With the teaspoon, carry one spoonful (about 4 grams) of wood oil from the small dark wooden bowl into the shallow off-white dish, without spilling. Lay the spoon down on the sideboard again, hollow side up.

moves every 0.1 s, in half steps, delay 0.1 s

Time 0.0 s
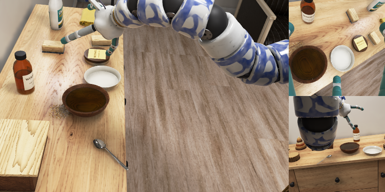C539 R479607443443565551569503572142t500418647i571541647m429541647e578592402

R501500497
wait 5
R499498498
hold
hold
Rt500501500i499500500m501500500
R503500497501498497500t500512500i490494500m510494500
R503502492500494496500
R508506486502486493500t500510499i491495499m509495499
R509508479502478489500t500507499i491495499m509495499
R513512473502470482500t500506500i490495500m510495500
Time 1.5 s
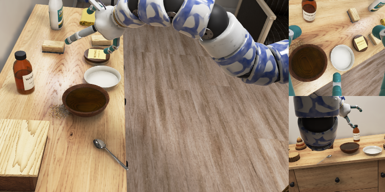C539 R480607442443566549567502574123t500430647i560535647m440535647e578592402

R515516466500466478500t500505500i490494500m510494500
R516518464501462476500t500506500i489494500m511494500
R517520461501460476500t500507500i490494500m510494500
R517518461501458476500t500508500i490494500m510494500
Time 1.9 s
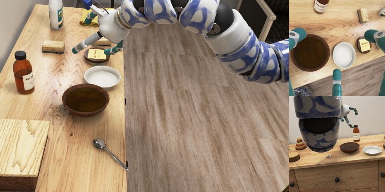C539 R482610437443572539552494586100t500438646i548528647m452528647e580591405

R514516460501458476500t500509500i490494495m510494495
R514516460501458474500t500509500i490494492m510494492
R514520460502458473500t500509500i488493487m512493487
R514520460503456475500t500511495i490494490m510494490
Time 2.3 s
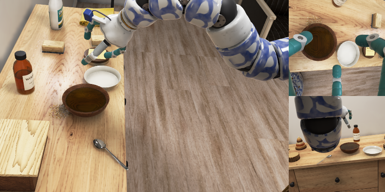C539 R485613430445579526528488595072t500449646i535520642m465520642e580590409

R516520459502456478500t500512492i490494494m510494494e491494527
R518520459503456480500t500512489i491495498m509495498
R517520461504454483500t500513491i495497500m505497500
R516520459503454486500t500510494i497498500m503498500
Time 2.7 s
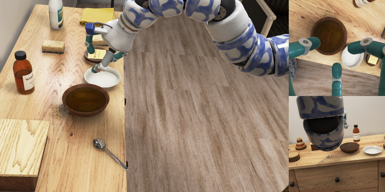C539 R488617424451586515501484599043t500464639i522513633m478513633e579589413

R517520461504454488500t500507497
R518520459505454490500t500505499
R518522459507454491500t500504500
R516524459510454494500t500496501i497498499m503498499
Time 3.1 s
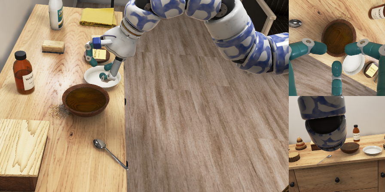C539 R491620417455589505473482595031t500474633i520511633m480511633e580590416

R515526462513454495500t500502500i499500500m501500500
R515526462516454496500
R517528461516456498500
R517528461518456497500
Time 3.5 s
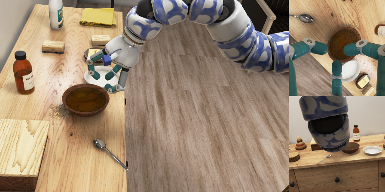C539 R493625410458591499449476583028t500476633i518511632m482511632e581591418

R515528462518456497500i501500500m499500500
R515528462518454495500
R515528462517454493500e493500520
R515528462516454492500
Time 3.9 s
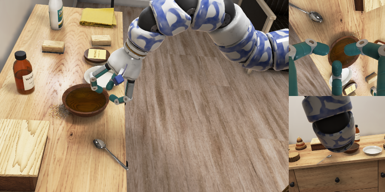C539 R496630404460591498429470563028t500478633i519511632m481511632e583592421

R513526463516456492500
R513526461516456492500
R513526463516456492500
R515528462516454492500
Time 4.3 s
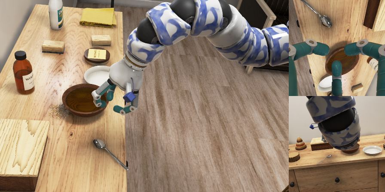C539 R499635398465594498414468539028t500478633i519511632m481511632e580592423

R513530463518454491500
R514530464515454490500
R513532467515454490500
R511532472513454489500
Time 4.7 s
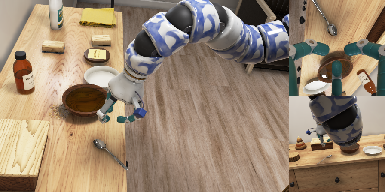C539 R501640392470595498405471512028t500478633i519511632m481511632e577591423

R508536476510456487500
R507538478509456486500
R507542484508454486500
R507544484508454486500
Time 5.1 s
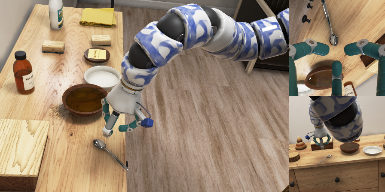C539 R503646388478597498404478484028t500478633i519511632m481511632e573590423

R506544487507454484500
R506544487507454484500
R504542488507454484500
R504540483506456487500e467492492
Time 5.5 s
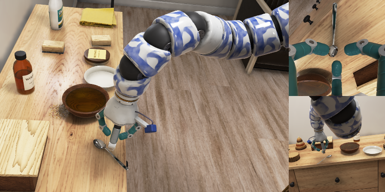C539 R504654386487599497410487458028t500478633i519511632m481511632e568590423

R505540485506458487500
R504536488506462489500
R503530490505468490500
R503522492503476492500
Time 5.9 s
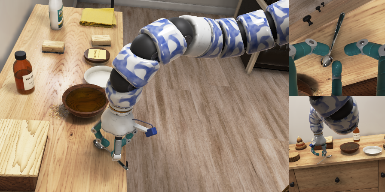C539 R505661383496600498423496437028t500478633i519511632m481511632e562589421

R502514493502484495500
hold
R501502497502496499500
hold
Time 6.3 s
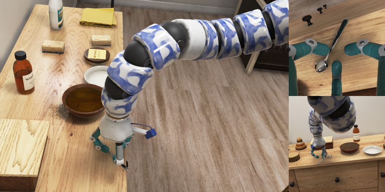C539 R505664383500600500430500428028t500478633i519511632m481511632e560589419

hold
hold
R500502500
R502506499500498500500
R503510501
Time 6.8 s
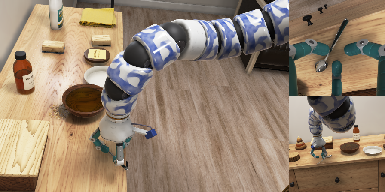C539 R505664382500600500431500428028t500478633i519511632m481511632e560589419

R503512501500496500500
R503512501
R503512501
R503512501500498500500
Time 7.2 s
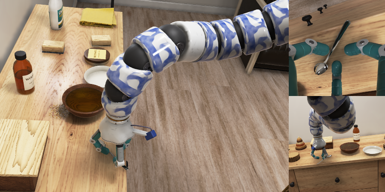C539 R505666383500600500432500426028t500478633i519511632m481511632e560589419

R502512499
R502510499500498500500
R502510499
R501510497
